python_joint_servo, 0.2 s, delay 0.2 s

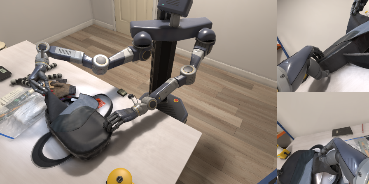R joints 65 95 67 32 -8 -98 -8, 386 -743 942, 66 50 -56, 61 -80 0, 0, tips 12 36 125, 23 47 124, 6 50 127, -10 43 56, -22 42 51. L joints -43 82 -95 14 60 10 33, 555 -452 814, 37 -70 -61, -29 54 -79, 54, tips 15 -13 124, 20 -82 124, 4 -83 124, -12 -81 120, -27 -79 109. Torso joints 321. Camera 1083 -408 1547, -71 13 -69, 16 99 1
right.servo_j([1.143, 1.657, 1.173, 0.559, -0.141, -1.708, -0.146])
right.gripper.move(0.000)
right.move_thumb(0.012, 0.036, 0.125)
right.move_index(0.023, 0.047, 0.124)
right.move_middle(0.006, 0.050, 0.127)
right.move_ring(-0.010, 0.043, 0.056)
right.move_little(-0.022, 0.042, 0.051)
left.servo_j([-0.749, 1.430, -1.650, 0.238, 1.039, 0.172, 0.568])
left.gripper.move(0.054)
left.move_thumb(0.015, -0.013, 0.124)
left.move_index(0.020, -0.082, 0.124)
left.move_middle(0.004, -0.083, 0.124)
left.move_ring(-0.012, -0.081, 0.120)
left.move_little(-0.027, -0.079, 0.109)
torso.move(0.321)

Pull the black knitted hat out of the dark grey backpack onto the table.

right.servo_j([1.153, 1.663, 1.172, 0.548, -0.142, -1.703, -0.140])
right.move_thumb(0.021, 0.077, 0.103)
right.move_index(0.017, 0.029, 0.115)
right.move_middle(0.004, 0.029, 0.113)
right.move_little(-0.021, 0.041, 0.052)
left.servo_j([-0.638, 1.294, -1.059, 0.534, 1.176, -0.019, -0.175])
left.gripper.move(0.045)
left.move_thumb(0.015, -0.016, 0.124)
left.move_index(0.021, -0.076, 0.126)
left.move_middle(0.004, -0.077, 0.125)
left.move_ring(-0.012, -0.078, 0.121)
